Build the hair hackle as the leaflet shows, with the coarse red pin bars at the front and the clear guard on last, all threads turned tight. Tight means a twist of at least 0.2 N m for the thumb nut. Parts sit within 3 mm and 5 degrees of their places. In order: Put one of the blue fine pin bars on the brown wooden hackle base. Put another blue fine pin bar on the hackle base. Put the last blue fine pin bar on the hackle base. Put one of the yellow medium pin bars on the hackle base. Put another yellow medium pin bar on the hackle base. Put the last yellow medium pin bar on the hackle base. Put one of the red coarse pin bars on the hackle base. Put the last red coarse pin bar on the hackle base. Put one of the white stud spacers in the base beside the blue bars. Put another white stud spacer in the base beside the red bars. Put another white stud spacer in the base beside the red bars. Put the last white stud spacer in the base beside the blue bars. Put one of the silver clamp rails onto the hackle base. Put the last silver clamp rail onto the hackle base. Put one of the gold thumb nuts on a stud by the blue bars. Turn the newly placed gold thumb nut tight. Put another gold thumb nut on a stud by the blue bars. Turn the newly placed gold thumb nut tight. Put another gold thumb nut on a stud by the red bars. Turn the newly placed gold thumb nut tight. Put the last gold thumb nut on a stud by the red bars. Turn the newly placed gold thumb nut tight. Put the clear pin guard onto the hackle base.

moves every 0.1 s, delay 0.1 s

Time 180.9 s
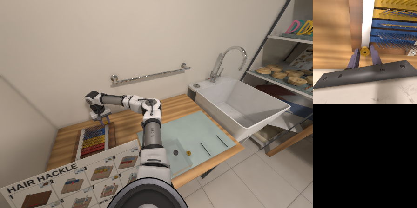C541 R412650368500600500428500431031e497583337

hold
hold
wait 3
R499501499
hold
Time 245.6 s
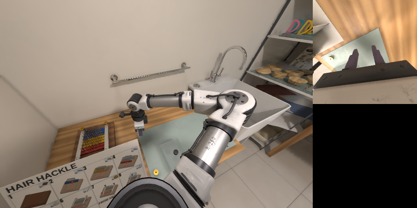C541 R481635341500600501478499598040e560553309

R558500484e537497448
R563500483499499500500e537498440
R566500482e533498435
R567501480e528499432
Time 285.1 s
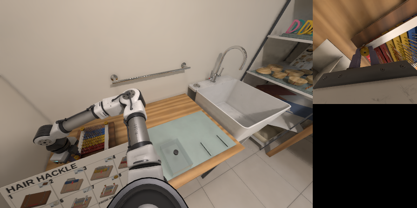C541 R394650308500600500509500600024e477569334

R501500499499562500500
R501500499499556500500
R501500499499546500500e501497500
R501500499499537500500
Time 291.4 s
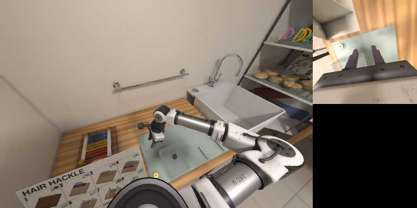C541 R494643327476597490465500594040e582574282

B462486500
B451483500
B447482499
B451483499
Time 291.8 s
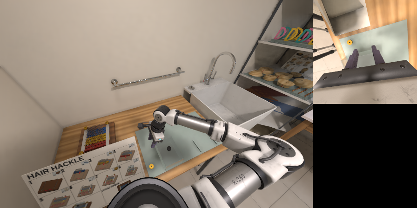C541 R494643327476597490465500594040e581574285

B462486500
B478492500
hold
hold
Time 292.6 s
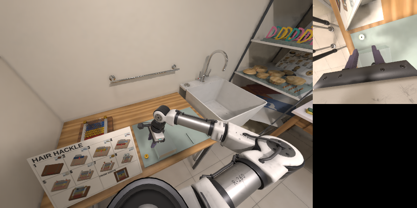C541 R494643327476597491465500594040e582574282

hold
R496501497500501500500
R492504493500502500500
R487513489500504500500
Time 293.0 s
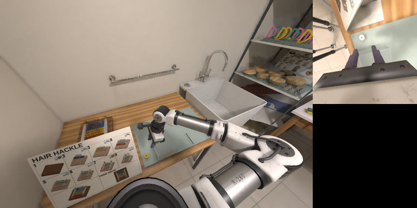C541 R493643326476597491466500594040e582575283

R484523486500505500500
R484535487500505500500
R488542489500504500500e495521509
R493540494
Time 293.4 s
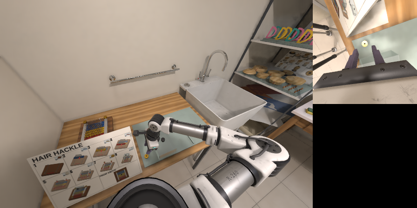C541 R488654321475597492472500596040e581579285

R496533497
R499523499
R500514500
R501506500
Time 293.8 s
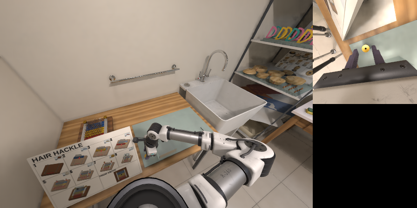C541 R486666320475597493473500596040e580586287

R500502500
hold
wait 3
R500500501
hold
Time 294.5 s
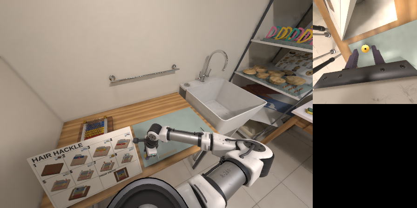C541 R486667320475597493473500596040e580587287

hold
hold
R499504500500501500500
R499509499
R499514499
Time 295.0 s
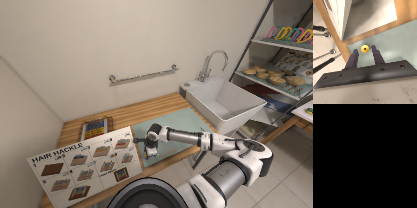C541 R486668320475597493473500596040e580588287

R500514500
R500512500
R500509500501500500460
hold
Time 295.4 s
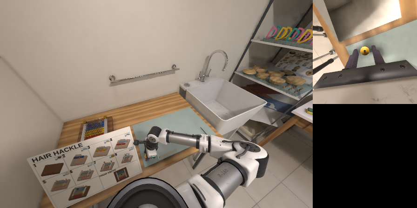C541 R486673320475597493473500596040e579591287

hold
hold
hold
hold
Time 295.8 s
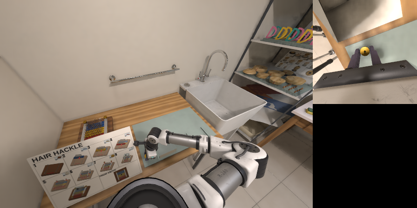C541 R486674320475597494473499596026e579592287

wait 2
R500499500
R500493501
R500485502
R498471509500497500500
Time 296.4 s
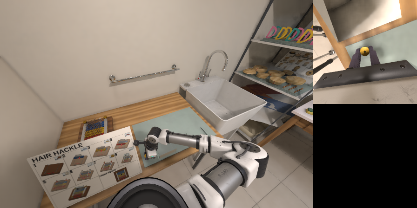C541 R486672320475597494473500596025e579591287

R495460517499493500500e495476515
R490454530499487500500e488473527
R484455539500483500500e481477535
R476460545500477500500e471483545
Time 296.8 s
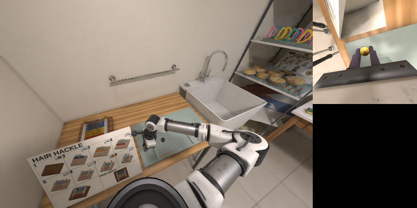C541 R482654331477597489459500591025e575580296

R469466545500473500500e463489549
R462475540500470501500e456494551
R457483532500469501500e452498547
R452492522501468500500e447500544
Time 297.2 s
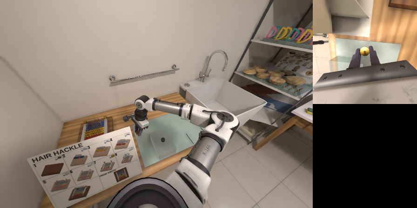C541 R470644346481596481430500572025e563578311

R449497514501468500500e444501540
R446500506501468500500e443501534
R445500501500469500500e440501530
R443501496500468500500e438502525
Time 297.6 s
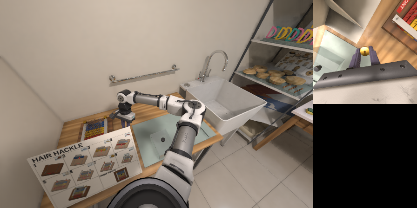C541 R450642351491597475406500534025e540578327

R442502494501468500500
R442505492501469501500
R444506493500470501500e437503510
R452509495500474500500
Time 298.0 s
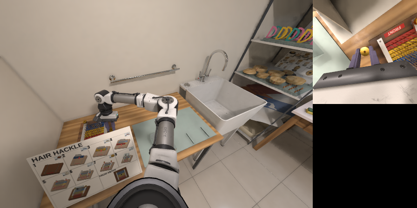C541 R427643348502596474400500491025e514579336

R462510498501479500500
R478513499501488500500
R491512500500495501500
R499508500500499501500
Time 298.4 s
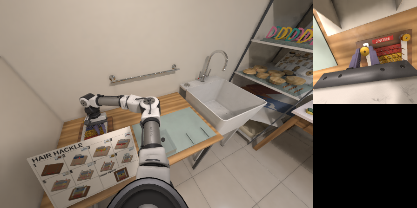C541 R414648347509597476406501466025e495581337

hold
hold
Re500496500
R500500500e496482501
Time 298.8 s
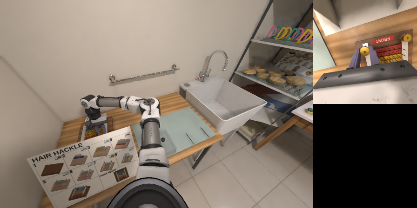C541 R414650347509597475406500466025e495583337

hold
Re492464499
Re489456497
Re487455495
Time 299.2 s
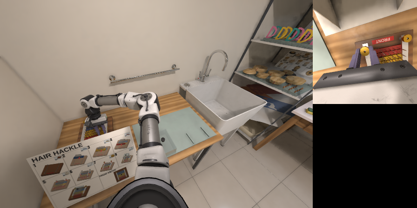C541 R414650347509597475406500466025e494575337

R500500499500500500500e488467494
Re486472494
Re490481495
hold
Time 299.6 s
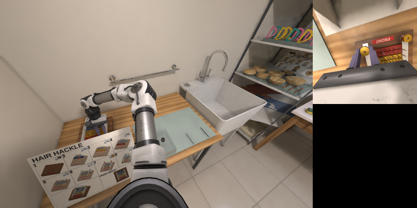C541 R414650347509597476406500466025e488560335

R500500501
hold
hold
R500501499
R501506499
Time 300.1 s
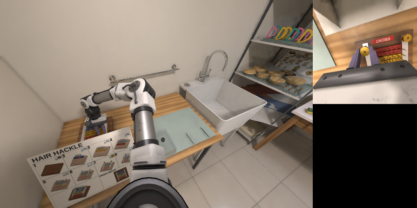C541 R414649347509597476406500466025e487558334

R501512498
R501519499
R501523499e496512502
R501521500e497509501
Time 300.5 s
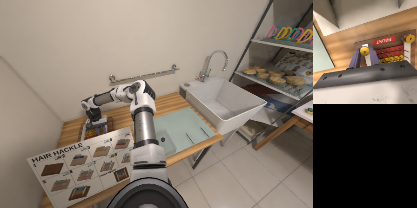C541 R414654347509597476406500466025e487560335

R500514500
R499509500
R500508500
R500507500
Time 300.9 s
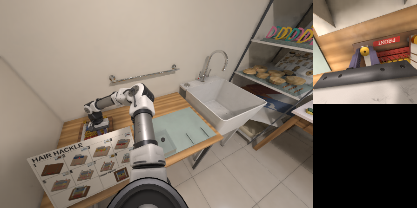C541 R414660347509597476406500466025e486564335

R500507500
hold
hold
R500503500500500500510
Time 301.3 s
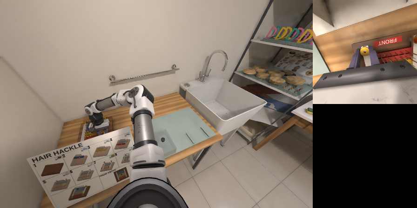C541 R414662347509597476406500466025e485565336

R500503499500500500507
hold
hold
R500501500500499500500
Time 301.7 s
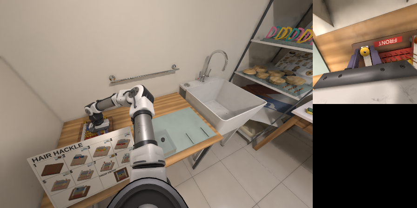C541 R414663347509597476406500466032e485566336

R500499500501496501500
R500500501503491501500
R501500501505483503500e500492499
R501500501508474505500
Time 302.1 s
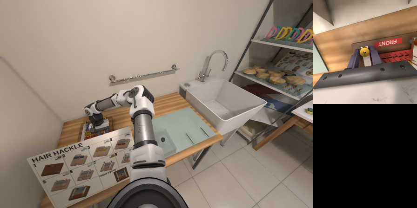C541 R414663347509597478408500460032e485565336

R501500501509467507500e506488499
R500500501509464508500
R499500501508467508500
R499499501506473507500e512494500
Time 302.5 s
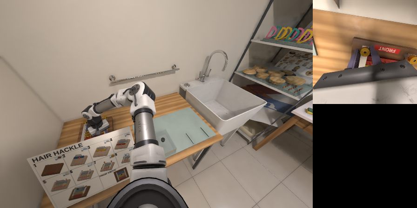C541 R414663347507599492432499426032e487562335

R499499500504482505500
R499500500502489503468
R499501499501495502500
R500500500500498501500
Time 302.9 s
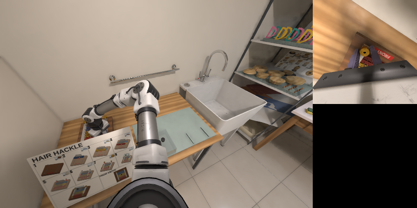C541 R414663347501600500456500410032e491560335

hold
R500500500
hold
R499500499500504500500
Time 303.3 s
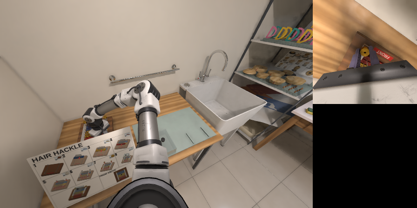C541 R414663347500600500458500409024e492560335

R499500499500524500500e497496499
R499500499499546500500e495492498
R499500499499560500500
R500500500500563500500e500500500
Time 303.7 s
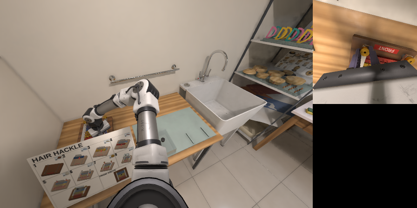C541 R414663347500600500425500434024e491559335

R500500500500564500500
R500500500499564500500e498497499
R500499500499563500500e500500500
R500499500500563500500
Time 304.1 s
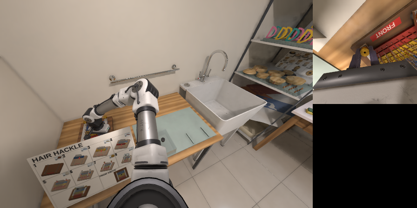C541 R414663347500600500401500515024e490558335

R500499500500563500500
R500499499499563500500e501500500
R500499499499563500500
R501499499499563500500
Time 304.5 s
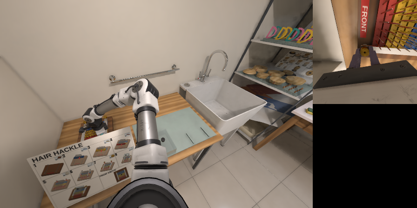C541 R414663347500600500448500585024e490558335

R501499499499563500500e502503501
R501499499499563500500
R501499499499563500500
R501499499499563500500
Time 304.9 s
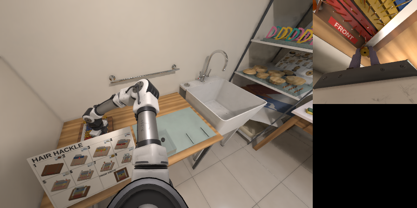C541 R414663347500600501532499595024e491559335

R501499499499563500500e502500500
R501499498499563500500
R500498498499563500500
R500498498499563500500e503502501
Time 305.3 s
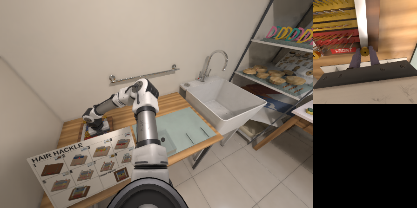C541 R414663348500600501593499537024e490558335

R500498498499563501500
R500498498499563501500e499496499
R500498498499563500500e501500500
R500498498500563500500
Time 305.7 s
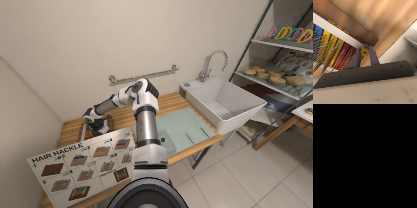C541 R414663348500600500588500453024e490558335

R500498498500563501500
R500498498499559500500e495490497
R499498498499539500500
R499498499500517500500
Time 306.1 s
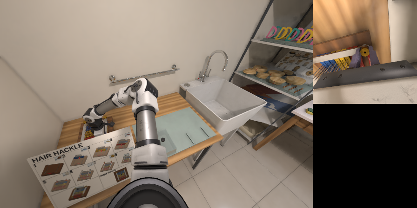C541 R414663348500600500525500403024e490557335

hold
hold
hold
R499498499500499500510
R499498499500499500507
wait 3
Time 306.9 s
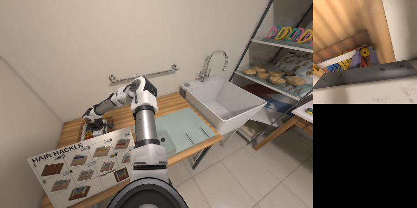C541 R414663347500600500518500402030e489556334

hold
R500500500500487500500
R500500500500465500500
R501500500500447500500e507510503
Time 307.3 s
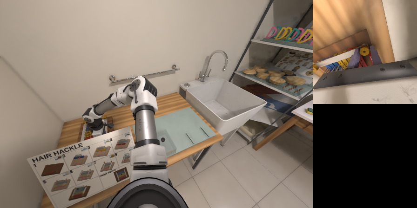C541 R414663347500600500523500403031e489556334

R501501500500440500500
R500500500500439500500e506508502
R500501500500439500500
R500500500500439500500e504508502
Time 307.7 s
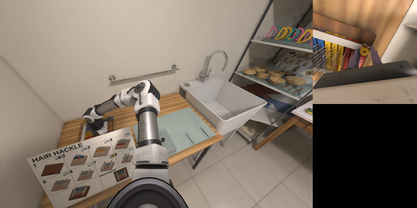C541 R414663347500600500585500447031e492560335

R501501500500439500500
R500500500500439500500e503505501
R500501500500439500500
R499500501500439500500e502507501
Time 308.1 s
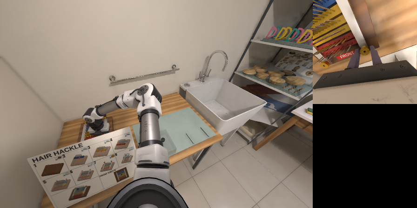C541 R414663347500600500596500528031e494564336

R500500500500439500500e503507501
R500500500500439500500
R500500500501439500500e502506501
R500500500501439500500e501505501
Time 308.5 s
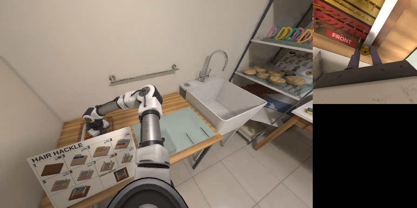C541 R414663347500600500543500590031e495567337

R500501500500438500500e503502500
R501501500500439500500
R501500501500439500500e502506501
R500499500500439500500e501505501
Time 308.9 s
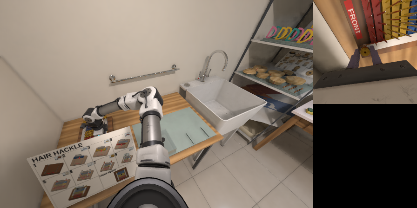C541 R414663347500600500460500592031e496569337

R499500500500439500500e502502500
R500502499500439500500
R500500500500439501500e503502500
R500500500500439501500
